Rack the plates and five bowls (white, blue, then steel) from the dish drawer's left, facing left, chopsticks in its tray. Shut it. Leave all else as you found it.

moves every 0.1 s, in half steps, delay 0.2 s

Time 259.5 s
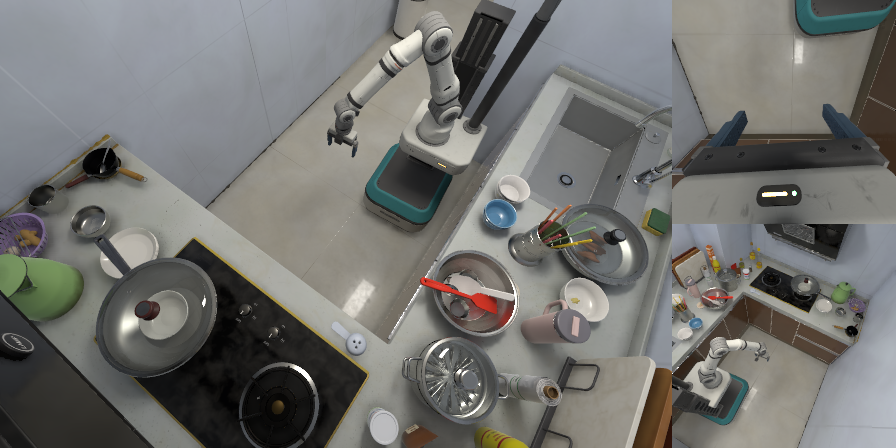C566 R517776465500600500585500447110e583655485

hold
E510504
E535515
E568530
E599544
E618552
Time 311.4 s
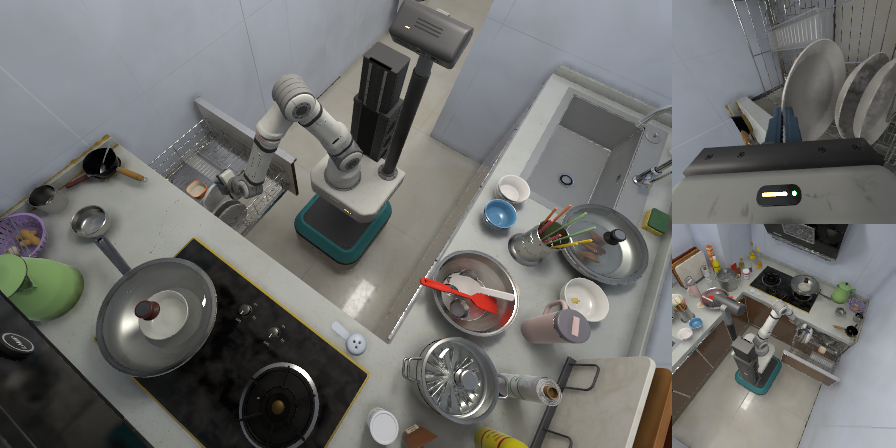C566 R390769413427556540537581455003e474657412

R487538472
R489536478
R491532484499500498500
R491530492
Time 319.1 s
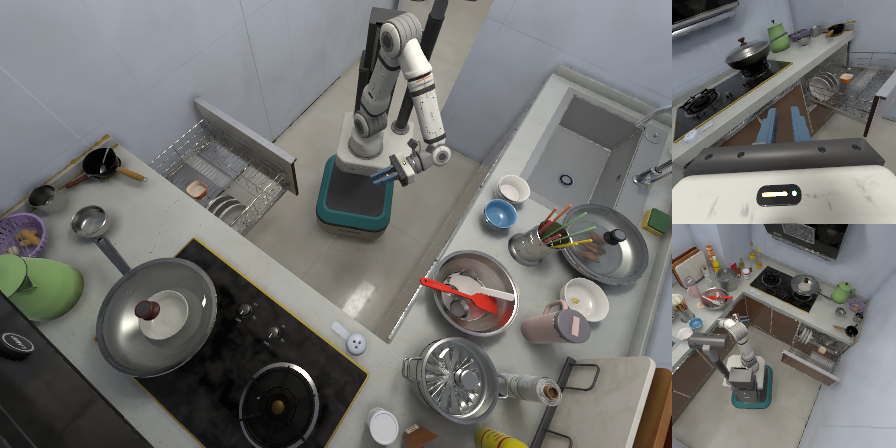C566 R547720388411525462467521592019e555645466

R643510506502460500500
R642510510502462500500
R640508515500464498500
R643508518500466498500
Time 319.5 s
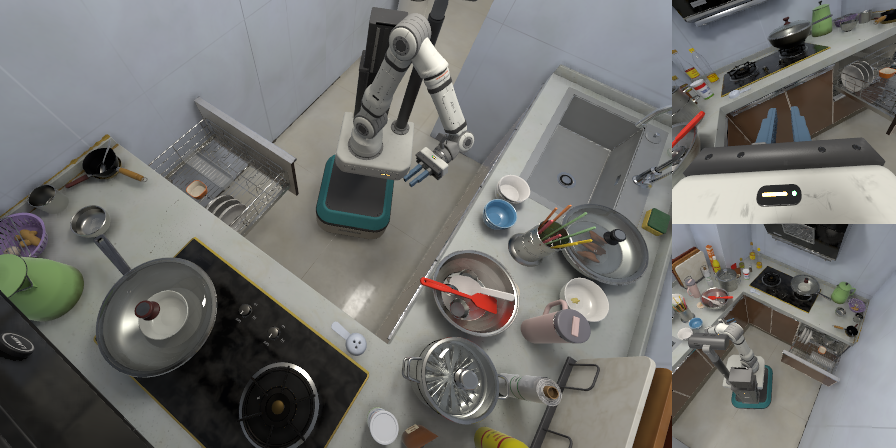C566 R581722390428525435438520576019e563646466

R644508522499470496500
R642510526499472496500
R640512533499474494500
R638512535499474494500
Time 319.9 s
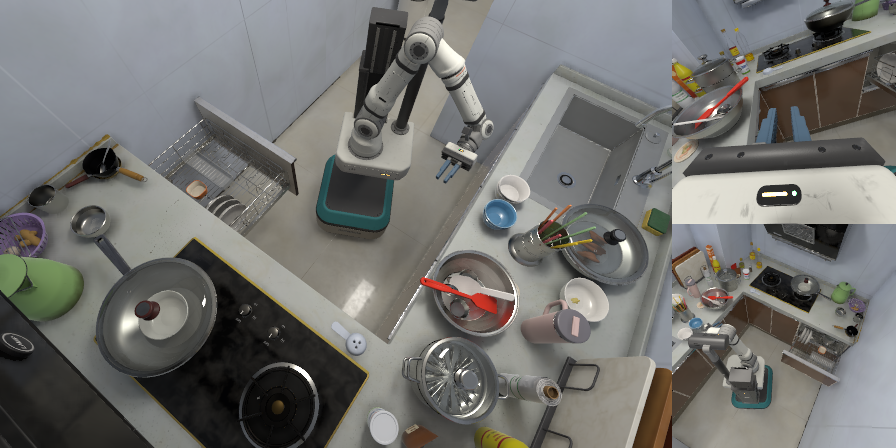C566 R608724395443526422425521563019e575649466

R639514539499476494500
R637516542499478492500
R636518546498480490500
R632522546498480490500
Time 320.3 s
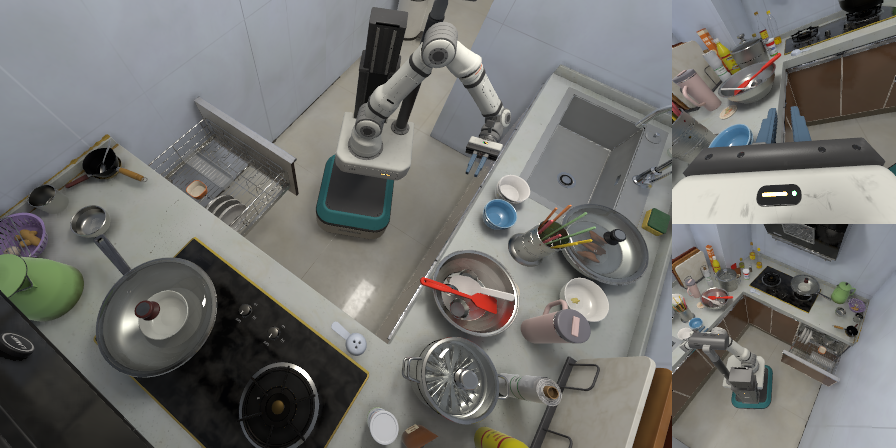C566 R638727403458527413416525549019e589654469

R616534537501484492500
R595544522501488494500
R566544507
R538536496
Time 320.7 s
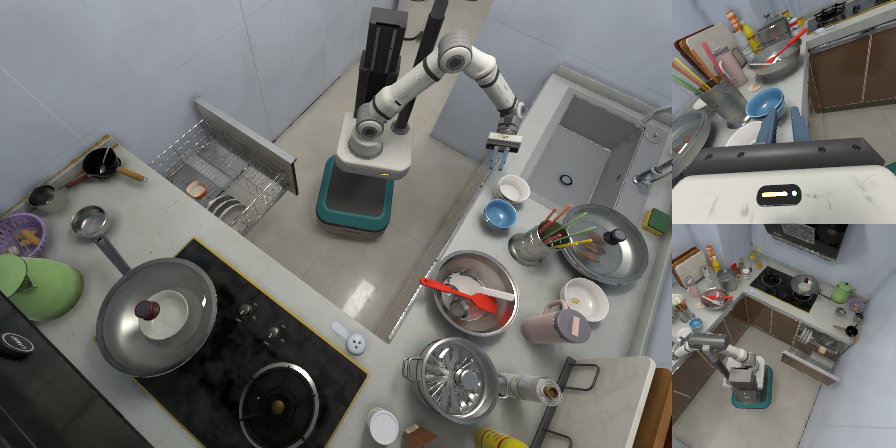C566 R664735411470529409413531538019e604662472

R515520493
R504506497
hold
hold
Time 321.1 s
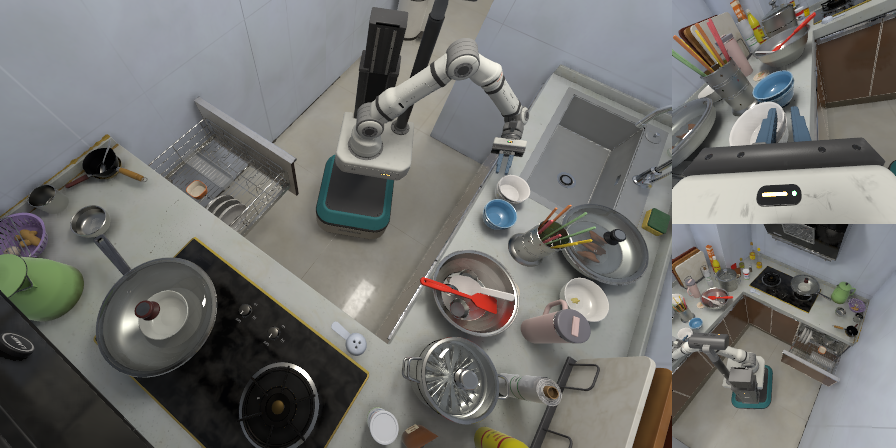C566 R667739411471529409413531538019e609666472

R497504482
R494510465
R493516457
R495520458
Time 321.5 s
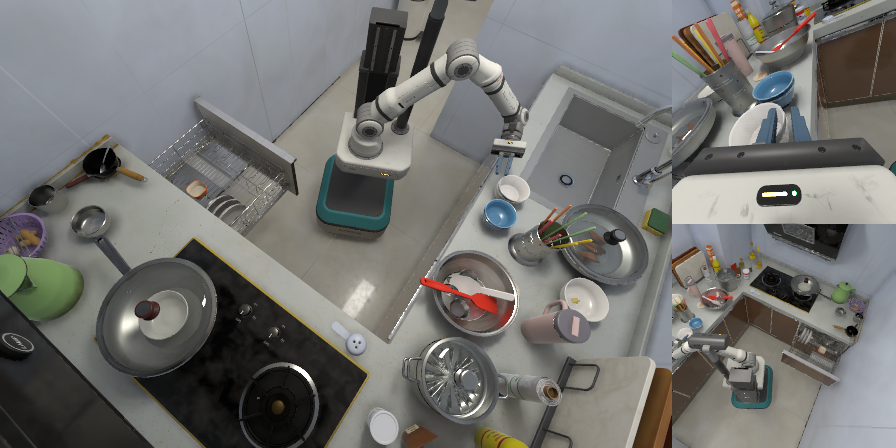C566 R666740407471529409413531538019e609667470

R497522468
R501522480
R501512492
R502504498
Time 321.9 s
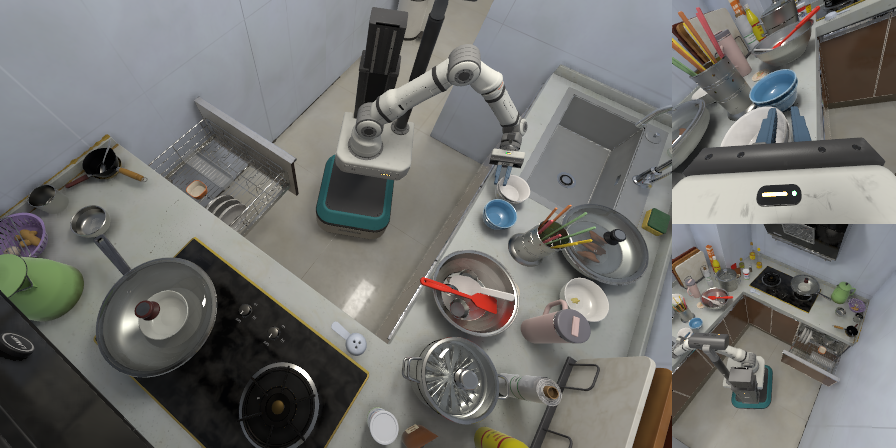C566 R666744400471529409413531538019e611669467

hold
R500500502500500500481
hold
hold
hold
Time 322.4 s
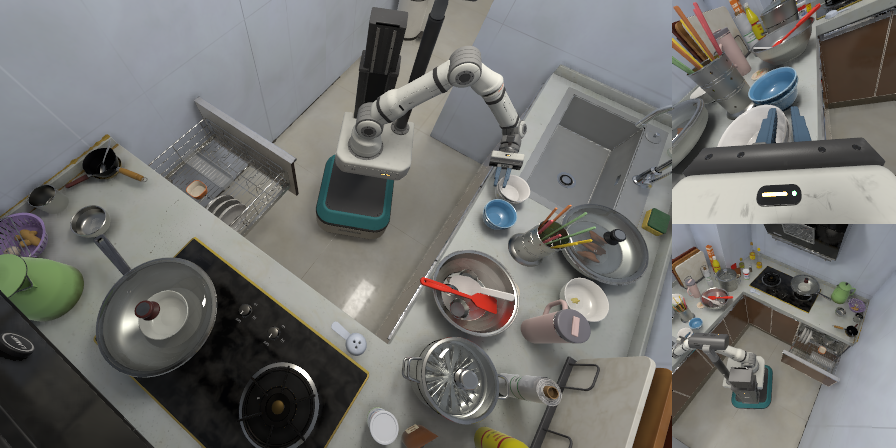C566 R666745400471529409413531538019e611669466

hold
hold
hold
hold
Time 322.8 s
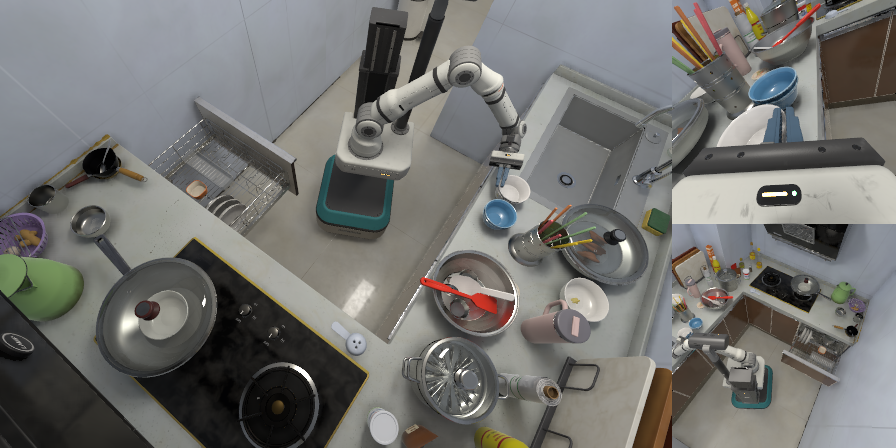C566 R666745400471529409413531538006e611669466

R503482504
R501460508500500500500
R489432508
R472412503
R452406494501504496500
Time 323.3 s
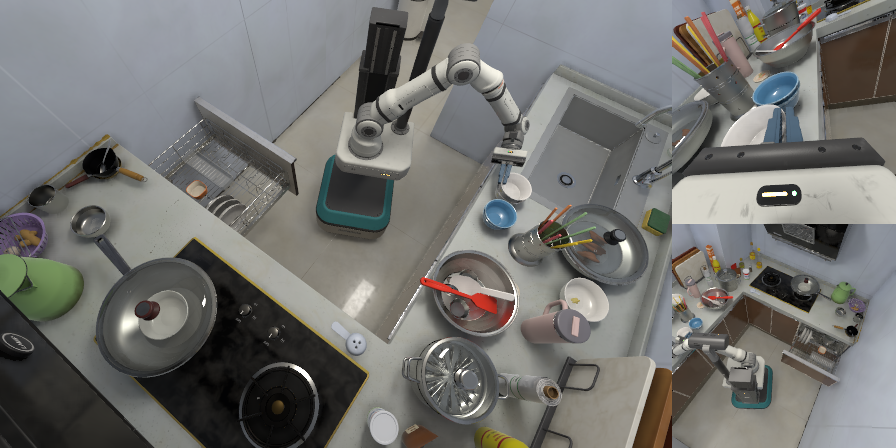C566 R665735401471530409413531538006e607665468

R434414481503508491500
R412444462506518487500
R394476447511528480500
R384500441512534476500
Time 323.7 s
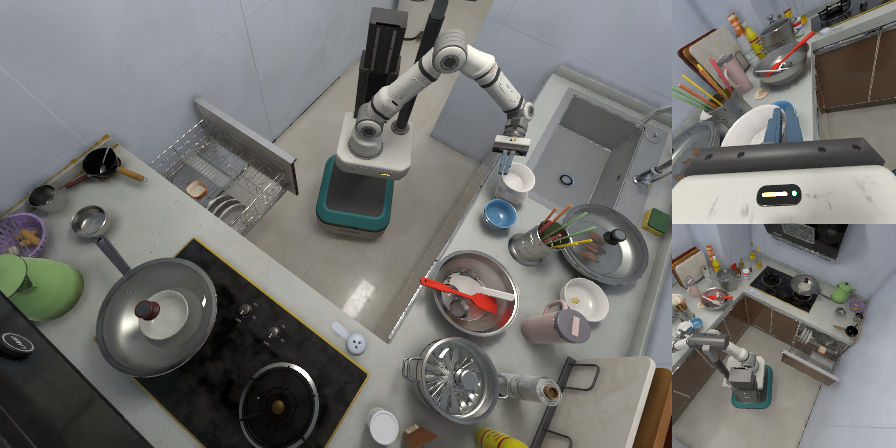C566 R651720397467534412417534545005e591655467

R377512444511538472500
R374520453511540470500
R371524459511542468500
R369526468508546466500
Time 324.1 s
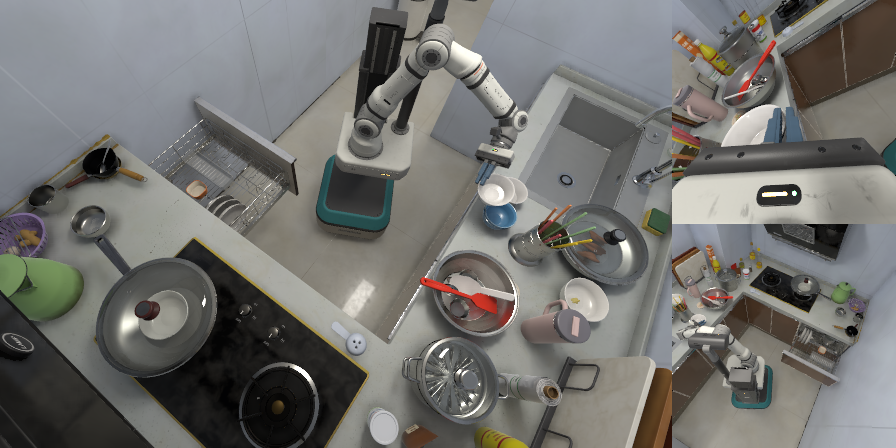C566 R625722385453549427441544568005e577650463

R368528476506548464500
R370530486504552463500
R369532492502556463500
R372534500500562462500
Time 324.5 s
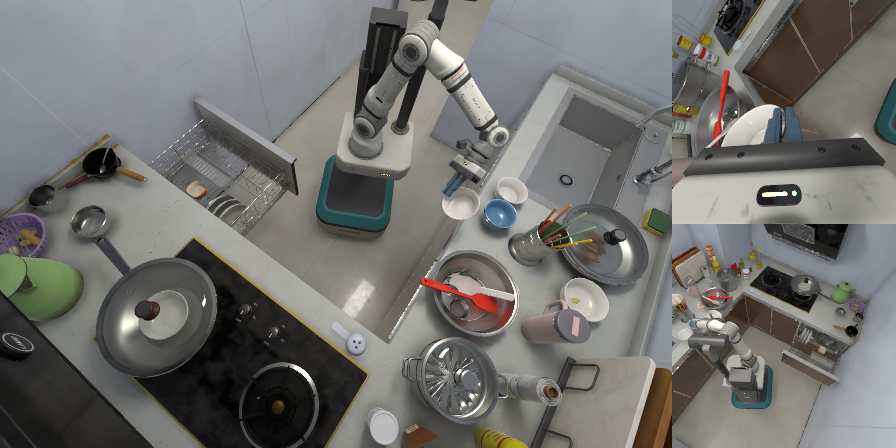C566 R593729379446568452487550585005e564646463

R373534505497566458500
R380534512495568458500
R389532515491570461500
R397530516490572463500
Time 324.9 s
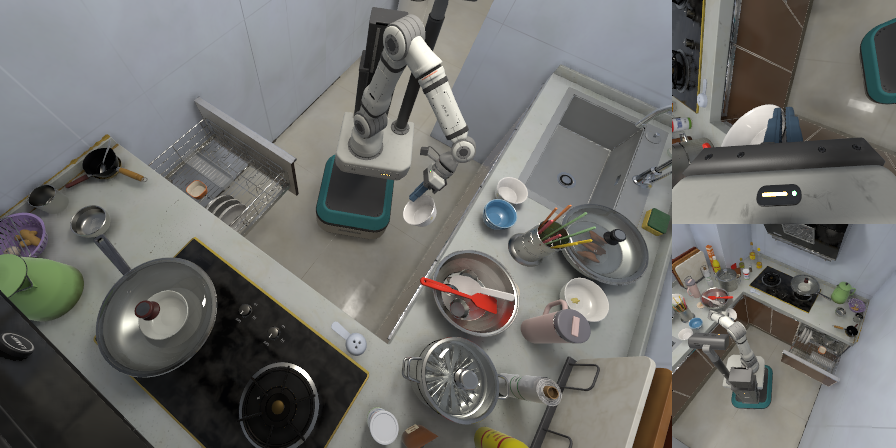C566 R566737381451584476544547576005e553645466

R403528517488572464500
R411526515486572466500
R417524512484574468500
R420522510483574470500
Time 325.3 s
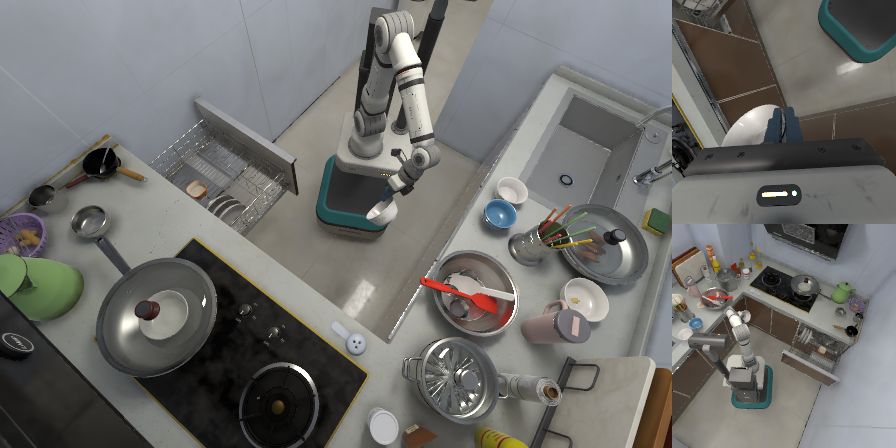C566 R545743384467594491587534536005e548644470

R420518508481574473500
R420516506481574475500
R417514504482574477500
R415512502480574479500
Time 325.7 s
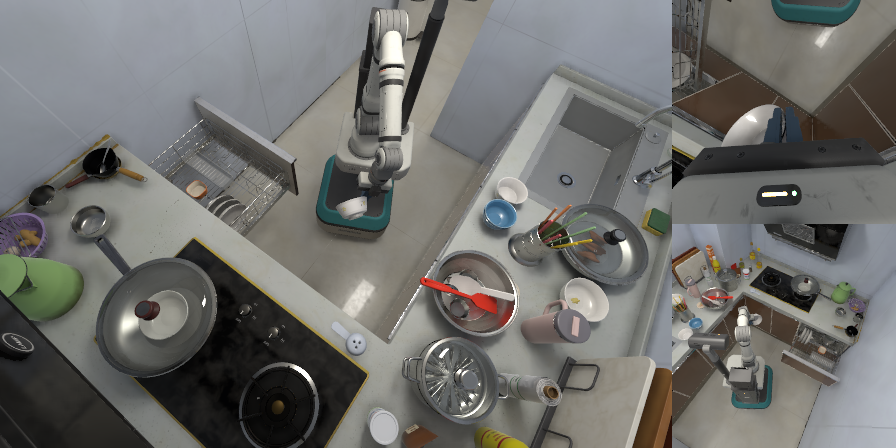C566 R528748386483598492597515479005e545644472

R411510501478576479500
R405510502479576481500
R399508505479576483500
R394508510479576485500
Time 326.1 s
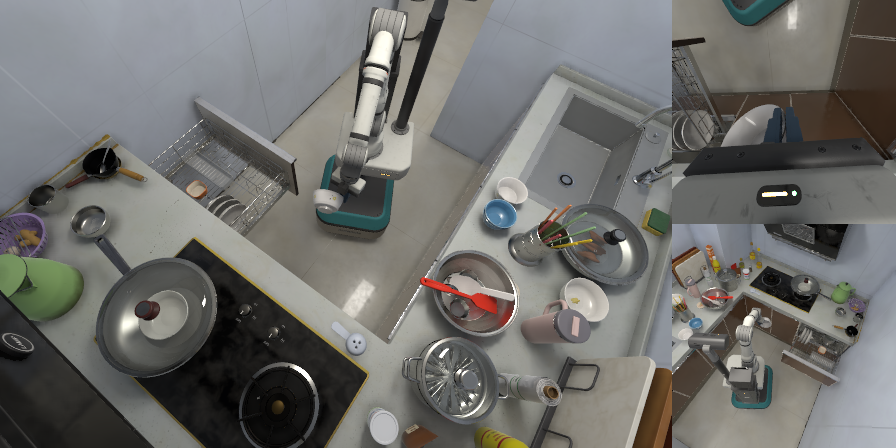C566 R508750387493598484570494429005e543644470

R389508513479576485500
R382508520479576485500
R377506527480576487500
R374506536480576489500
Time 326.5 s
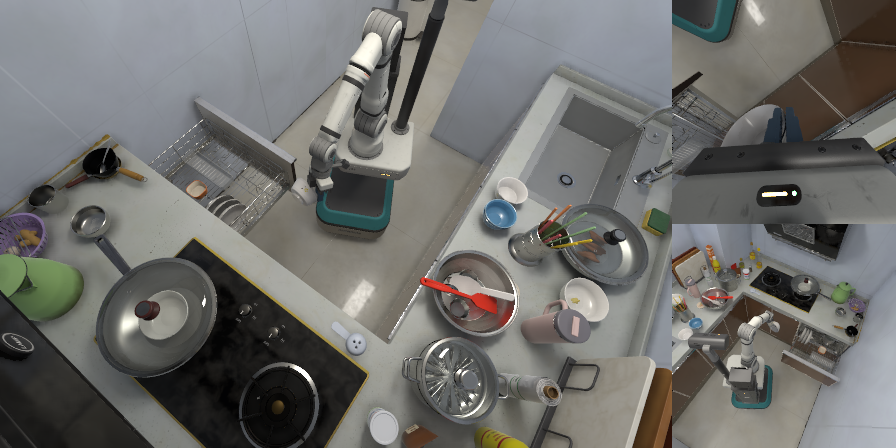C566 R486752390493596474525476406005e538644468

R374510544482576491500
R373510554483572493500
R376510560483568495500
R382512569483566495500
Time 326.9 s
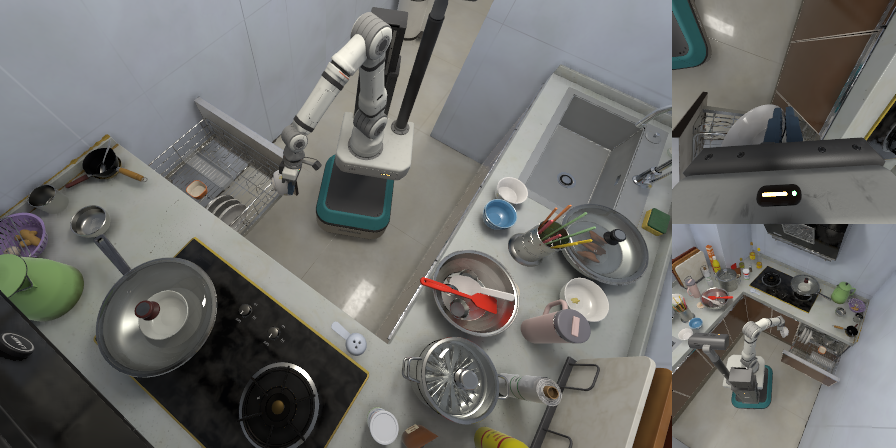C566 R456754401482592466464461415005e530646466

R387518574485564494500
R398528578487558496500
R412540578487550498500
R429558573489540498500
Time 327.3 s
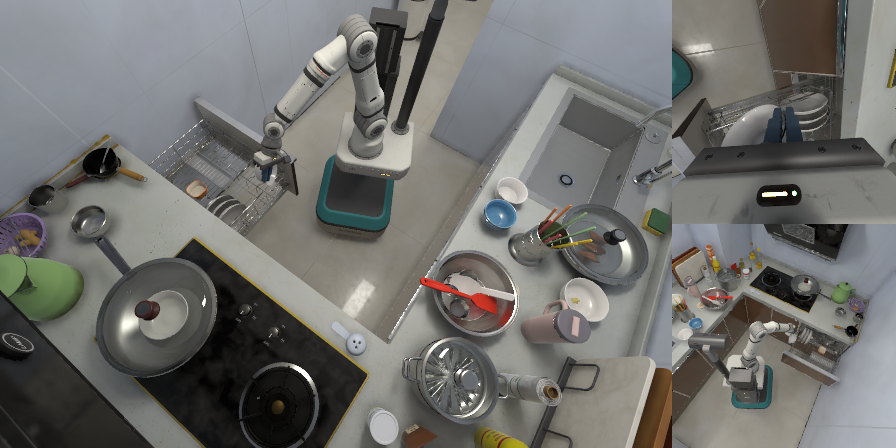C566 R435758416472590465432456441005e519648466

R446574562494530499500
R465586547498518500500
R481586534500508500500
R491570520
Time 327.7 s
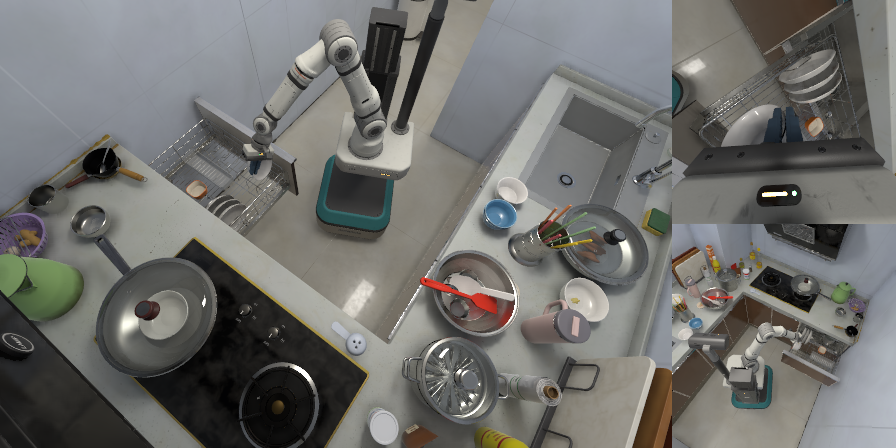C566 R423773429465588467420454462005e505653466

R496546511
R501522504
hold
hold
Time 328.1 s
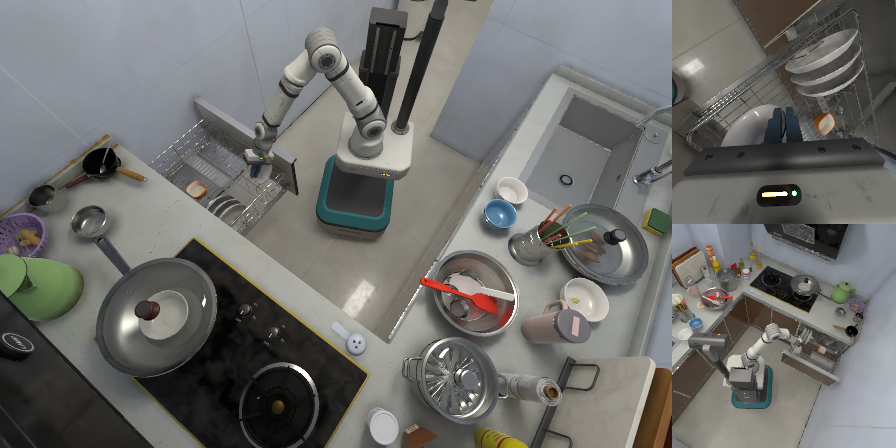C566 R421784433465588468419454463005e496657465

hold
R504514501502502498500
R507532505501502496500
R509550507501502494500
R512558508501502494500
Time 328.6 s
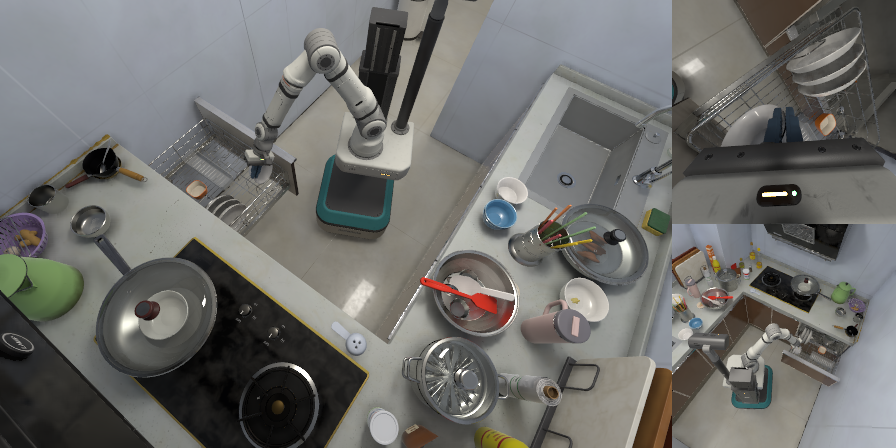C566 R422787433466589468418455463005e494659465

R511560504503502495500
R511556502
R510550498502502498500
R510544498
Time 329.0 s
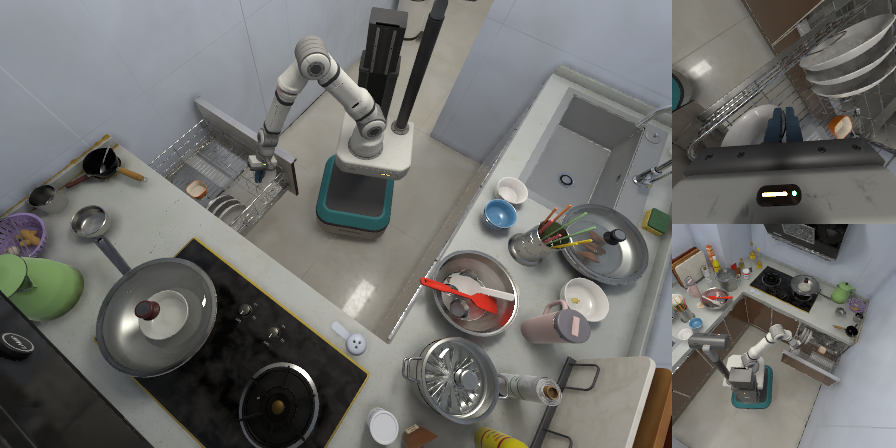C566 R424799434469590470416459464005e486665462

R510538496500500500500
R507532495
R505524495
R506520497
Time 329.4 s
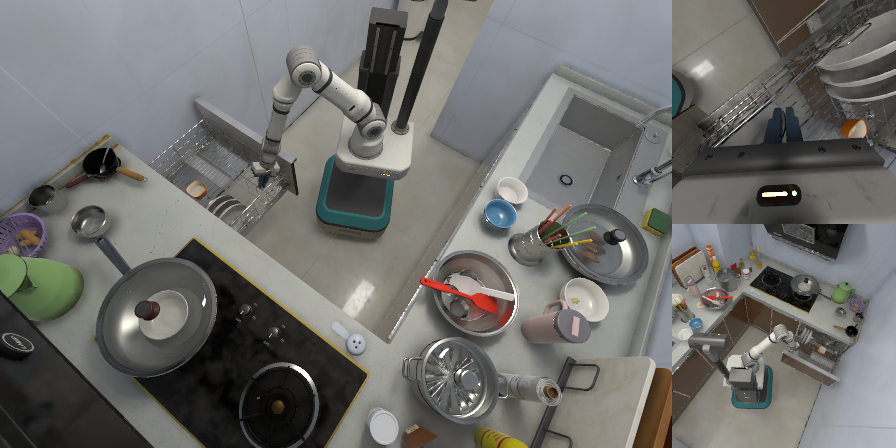C566 R426808433469590470416459465005e480670460

hold
R500508500498500500510
R498504500498502500509
hold
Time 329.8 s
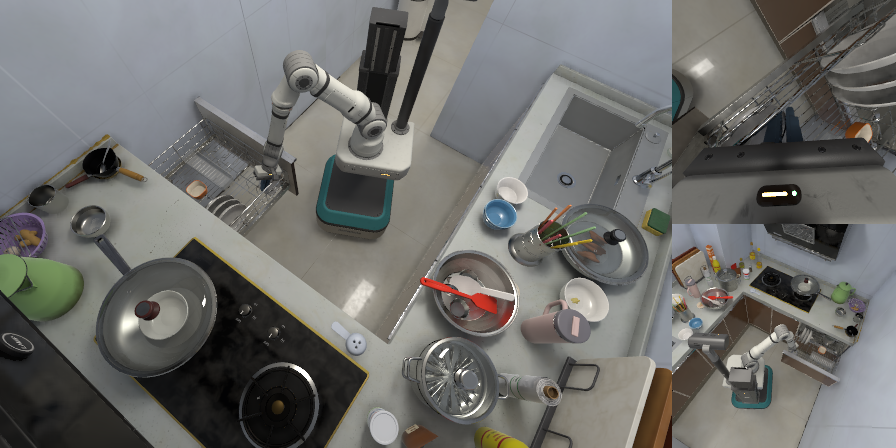C566 R427811433469590470416460464005e479671459

hold
R498500500498500500500
hold
hold
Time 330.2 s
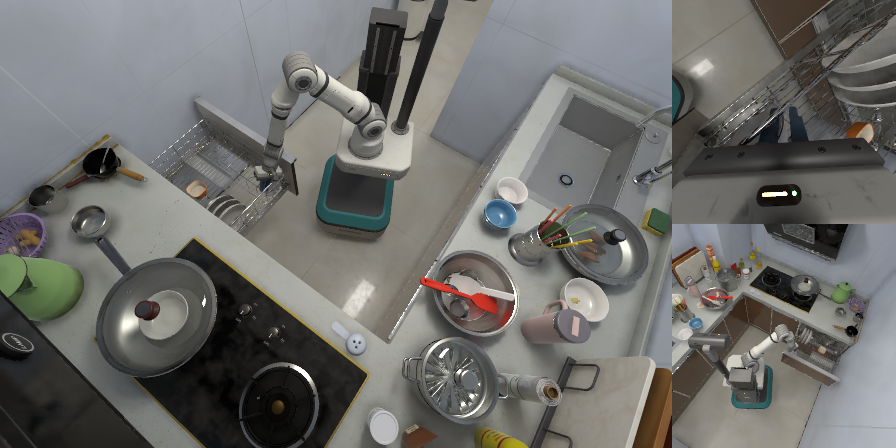C566 R427812433469590470416459464015e479672459

R498498500
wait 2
R503480506
R510460510
R515436514
R515420514
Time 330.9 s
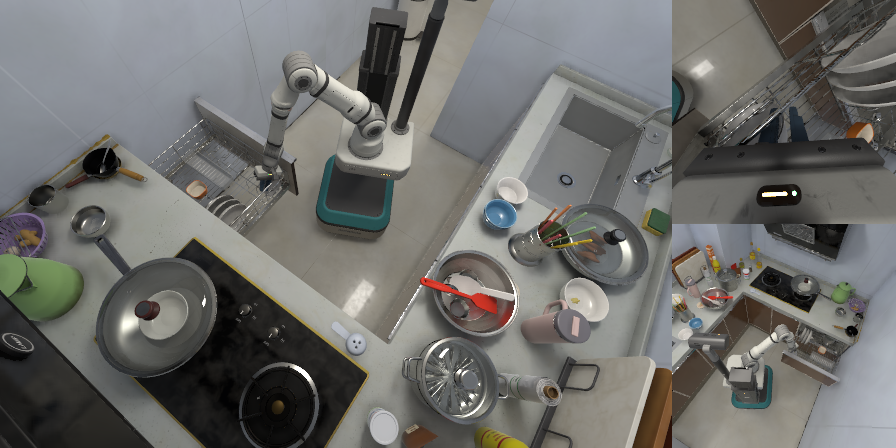C566 R428810433469590470416459464015e481669460

R511418502500500500500
R506426489
R501430482
R501428480
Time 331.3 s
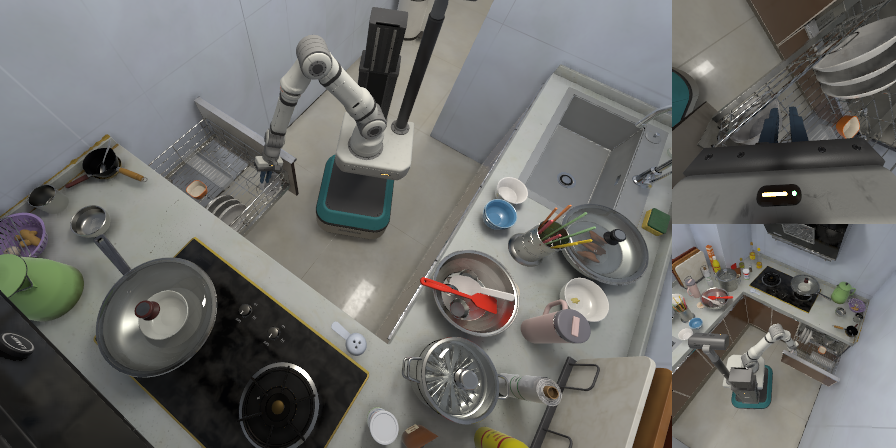C566 R430792434469590470416459465015e495659464

R505422469
R514416453498500498500
R533420429496500501500
R553432408492500501500
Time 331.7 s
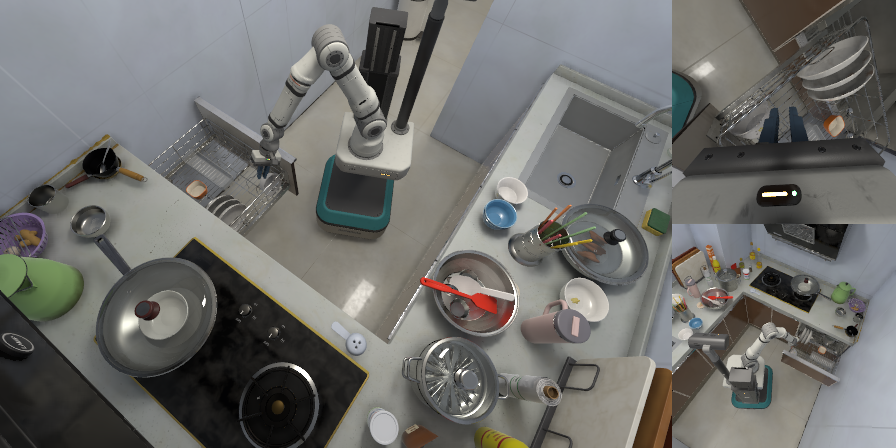C566 R431777428469590469416459465015e508652465

R574454396490500502500
R584474396488500502500
R592486399486500502500
R601490404486500500500
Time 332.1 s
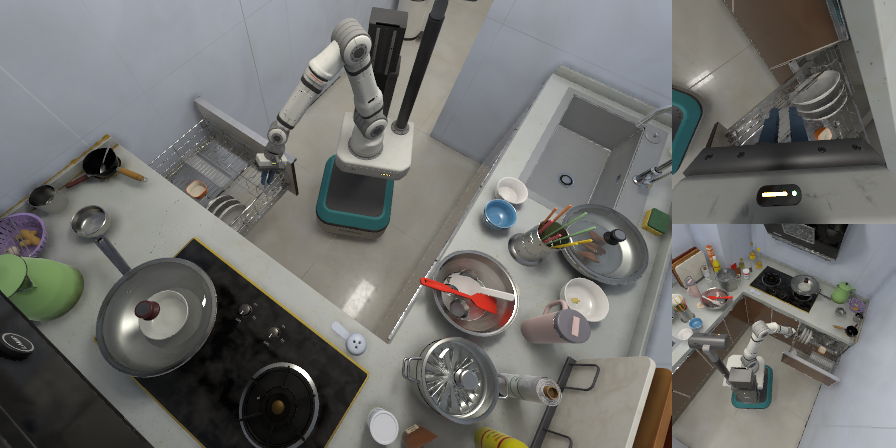C566 R443765408467587464417455467015e522648463

R606490411484502501500
R609490414484502499500
R614488422484502499500
R619486425484502499500
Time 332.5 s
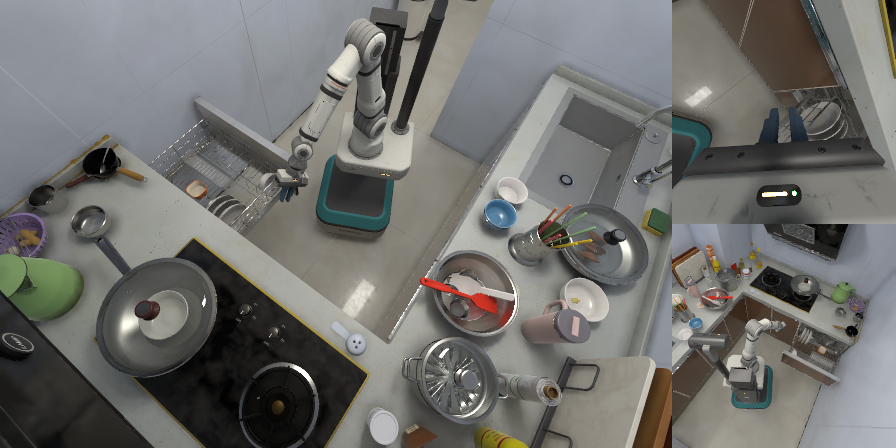C566 R465762388465583455417451473015e531646461

R624482432481504497500
R625482438481504495500
R629480446479504495500
R630480451479506494503
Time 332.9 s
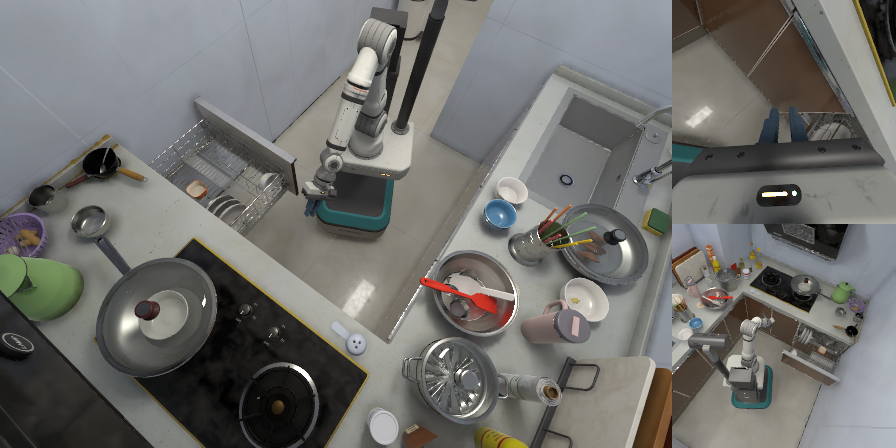C566 R494759371465576445416448482015e539645461

R631478457478506492500
R632476463478506492500
R633476471478506490500
R634474477476506488500
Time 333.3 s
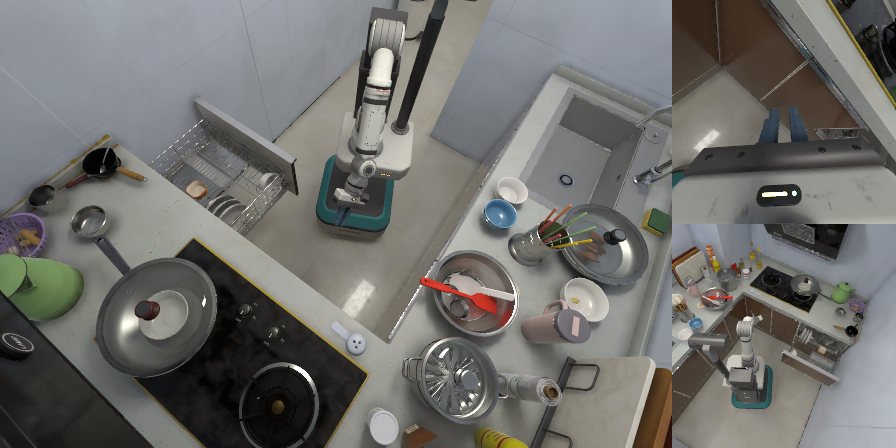C566 R518755362465569436414450493017e545645462

R635474481476506488500
R636474487477508486500
R635472495477508484500
R634472503479508483500
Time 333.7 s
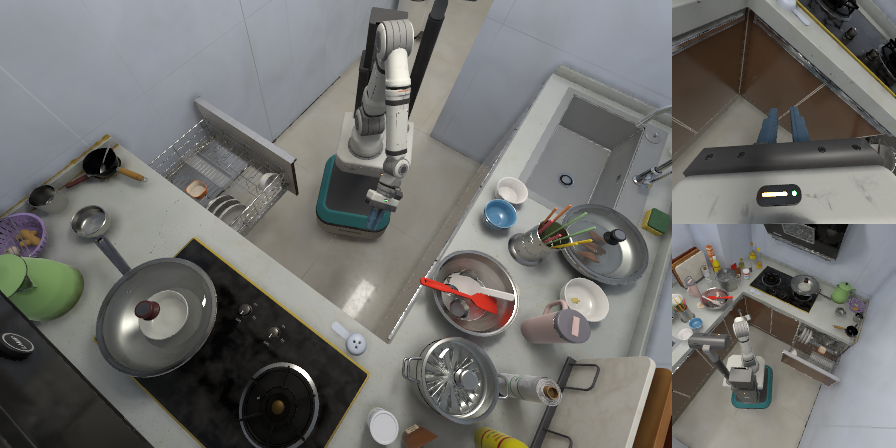C566 R551748357467558425409458507018e551645461

R634472510479508481500
R633476516481508481500
R632476524481508481500
R631476532481508481500
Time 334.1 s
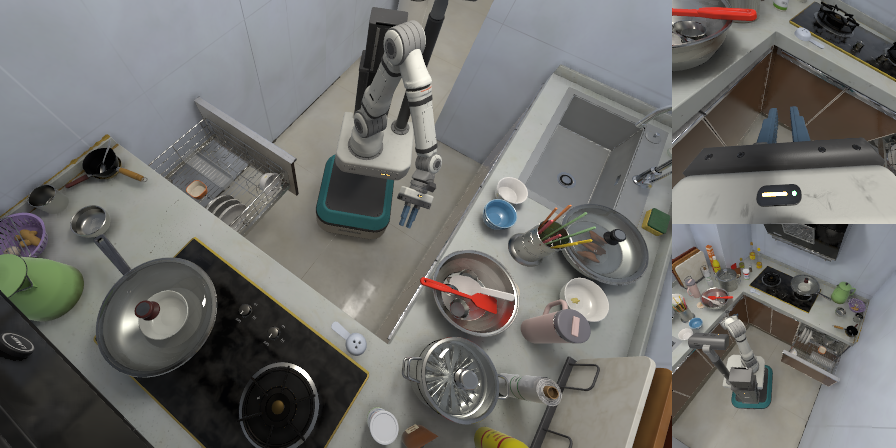C566 R577743358469550419406471517018e559646459

R629478541482508479500
R626480547484506478500
R623482554486506478500
R618484561486508478503
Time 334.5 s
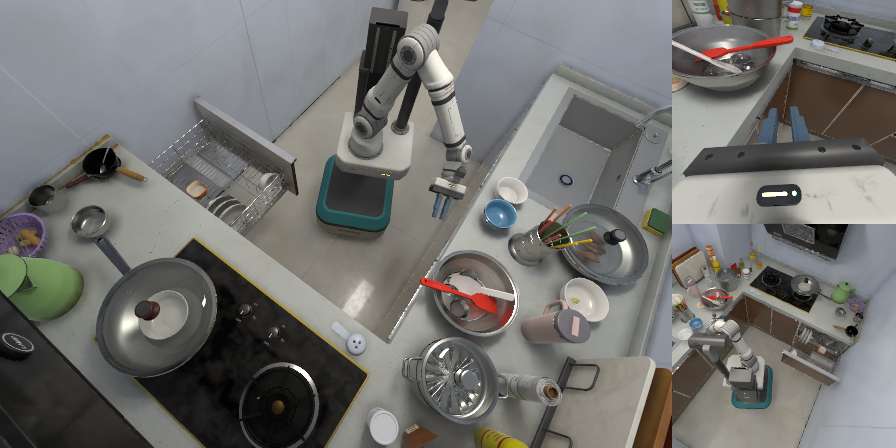C566 R605737366471542414404488526018e570648459

R615488570488508480500
R612490576488508480500
R607492581490508479500
R602496588490508479500
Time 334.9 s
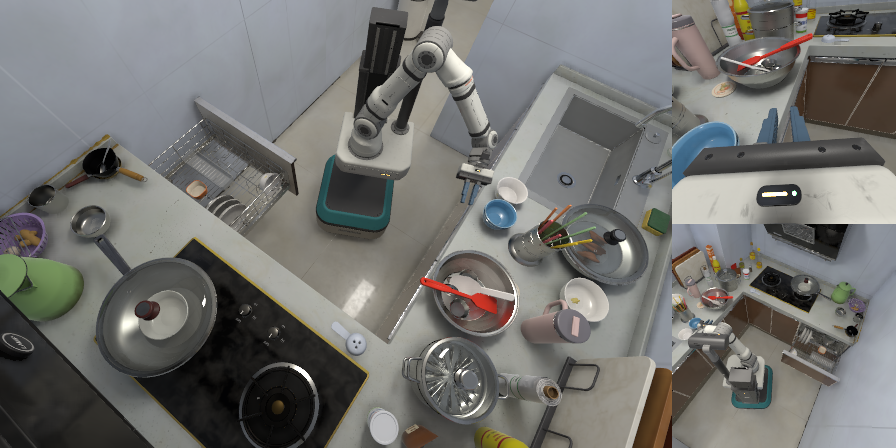C566 R631734380473538412405506532020e583652462

R597498593492506479500
R591502594493506481500
R581516582495506483500
R571532561496506489500
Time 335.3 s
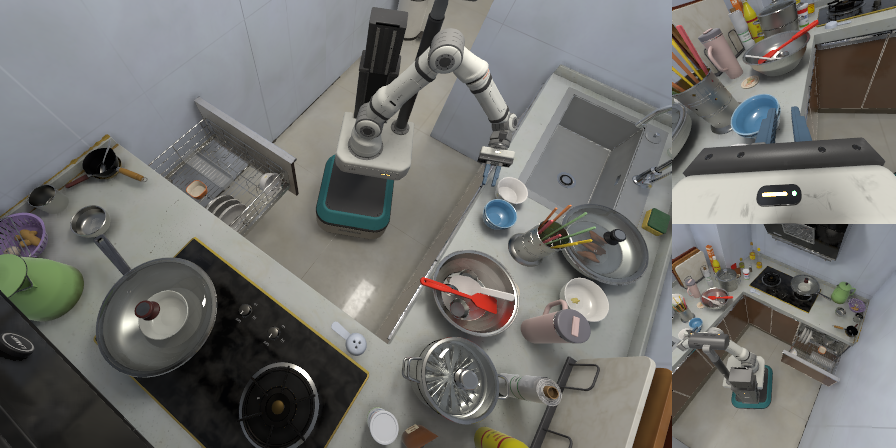C566 R653733400474536410409523536021e596658469

R551536528499502494500
R531534503500500498500
R511520494
hold
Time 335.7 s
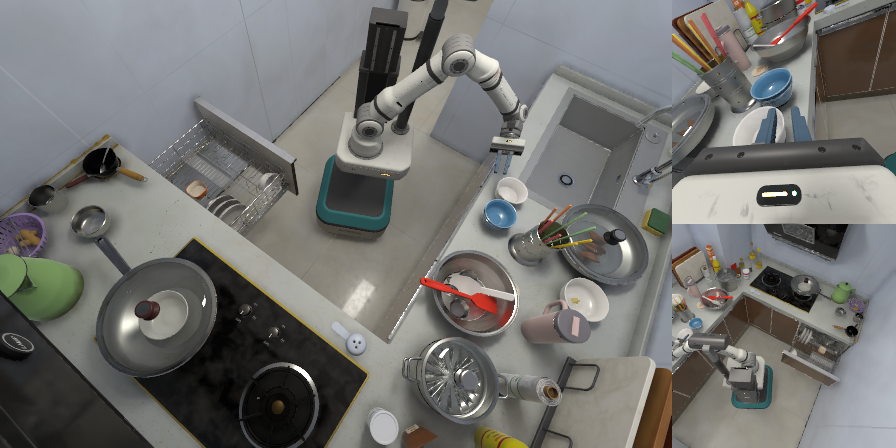C566 R667740410474535410413531538021e607665471

hold
hold
hold
R495506485
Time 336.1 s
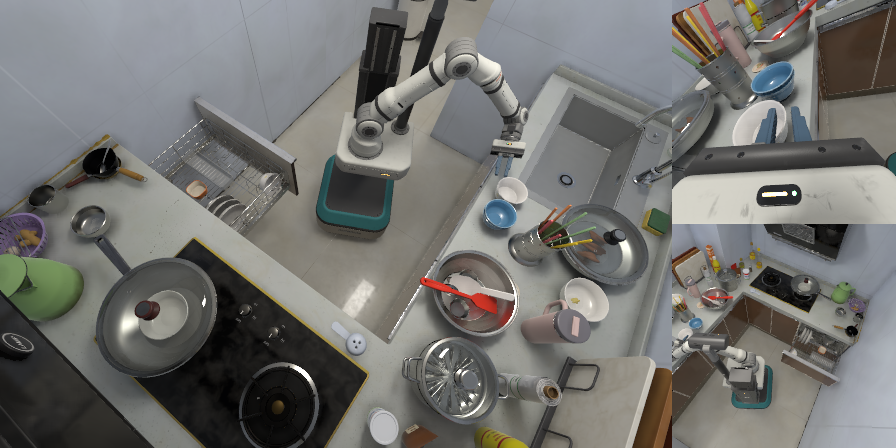C566 R667741410474535410413531538021e607665471

R493514469
R491522459
R493526461
R497526470
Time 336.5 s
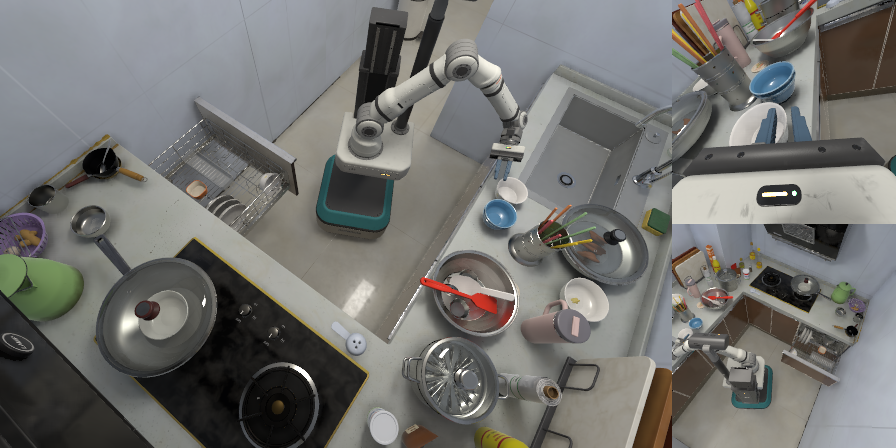C566 R666744404474535410413531538021e608666468

R501522482
R501514492
hold
hold
